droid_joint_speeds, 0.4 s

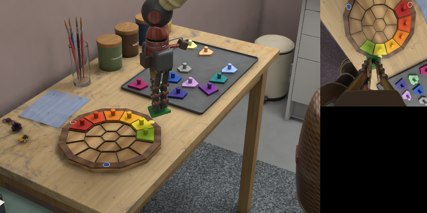R joints -2 20 29 89 -1 41 -40, 614 18 957, 1 -1 -100, 68 -73 1, 12. Torso joints 263. Base. Camera 339 1233 1721, 18 -83 -53, -98 -21 0

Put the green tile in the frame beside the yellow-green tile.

[-0.30, 0.15, -0.06, -0.19, 0.00, 0.09, -0.69, 1.00, 0.000, 0.000, 0.000, 0.000]
